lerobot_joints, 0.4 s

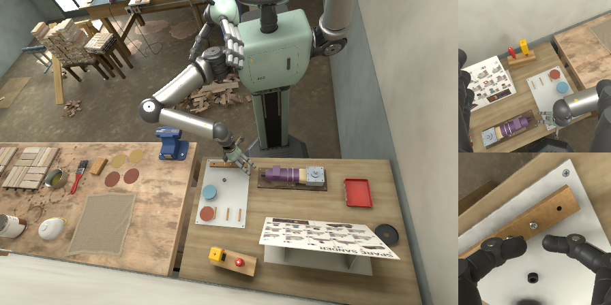R joints 98 55 -122 133 -66 -15 114, 356 -245 43, 2 3 -100, 64 76 3, 14, tips 0 -17 129, 23 102 129, 0 15 131, -23 101 130. L joints 163 -1 -82 80 -78 24 -120, 388 -188 707, 69 -38 -61, -58 -80 -15, 126, tips 0 76 145, 23 -74 147, 0 -74 147, -23 -74 147. Torso joints 794. Base. Camera 901 -92 1087, -50 -15 -85, 5 98 -21
{"right_j1.pos": 97.6, "right_j2.pos": 55.1, "right_j3.pos": -121.9, "right_j4.pos": 133.3, "right_j5.pos": -66.0, "right_j6.pos": -15.0, "right_j7.pos": 113.8, "right_grip.pos": 11, "right_thumb_x.pos": 0.0, "right_thumb_y.pos": -16.7, "right_thumb_z.pos": 129.0, "right_index_x.pos": 23.0, "right_index_y.pos": 102.2, "right_index_z.pos": 129.1, "right_middle_x.pos": 0.0, "right_middle_y.pos": 14.9, "right_middle_z.pos": 131.0, "right_ring_x.pos": -23.0, "right_ring_y.pos": 101.4, "right_ring_z.pos": 130.3, "left_j1.pos": 163.0, "left_j2.pos": -0.7, "left_j3.pos": -81.7, "left_j4.pos": 80.0, "left_j5.pos": -77.5, "left_j6.pos": 24.5, "left_j7.pos": -119.8, "left_grip.pos": 100, "left_thumb_x.pos": 0.0, "left_thumb_y.pos": 75.7, "left_thumb_z.pos": 144.9, "left_index_x.pos": 23.0, "left_index_y.pos": -74.0, "left_index_z.pos": 146.6, "left_middle_x.pos": 0.0, "left_middle_y.pos": -74.0, "left_middle_z.pos": 146.6, "left_ring_x.pos": -23.0, "left_ring_y.pos": -74.0, "left_ring_z.pos": 146.6, "t1.pos": 793.7, "forward.pos": 0.0, "left.pos": 0.0, "turn_left.pos": 0.0}

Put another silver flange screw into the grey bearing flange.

{"right_j1.pos": 93.5, "right_j2.pos": 53.4, "right_j3.pos": -122.8, "right_j4.pos": 130.2, "right_j5.pos": -63.7, "right_j6.pos": -18.1, "right_j7.pos": 112.5, "right_grip.pos": 11, "right_thumb_x.pos": 0.0, "right_thumb_y.pos": -17.1, "right_thumb_z.pos": 129.1, "right_index_x.pos": 23.0, "right_index_y.pos": 102.3, "right_index_z.pos": 129.0, "right_middle_x.pos": 0.0, "right_middle_y.pos": 14.4, "right_middle_z.pos": 130.9, "right_ring_x.pos": -23.0, "right_ring_y.pos": 103.3, "right_ring_z.pos": 128.9, "left_j1.pos": 163.1, "left_j2.pos": -0.7, "left_j3.pos": -81.7, "left_j4.pos": 80.0, "left_j5.pos": -77.6, "left_j6.pos": 24.5, "left_j7.pos": -119.7, "left_grip.pos": 100, "left_thumb_x.pos": 0.0, "left_thumb_y.pos": 75.7, "left_thumb_z.pos": 144.9, "left_index_x.pos": 23.0, "left_index_y.pos": -74.0, "left_index_z.pos": 146.6, "left_middle_x.pos": 0.0, "left_middle_y.pos": -74.0, "left_middle_z.pos": 146.6, "left_ring_x.pos": -23.0, "left_ring_y.pos": -74.0, "left_ring_z.pos": 146.5, "t1.pos": 793.7, "forward.pos": 0.0, "left.pos": -0.1, "turn_left.pos": 0.0}
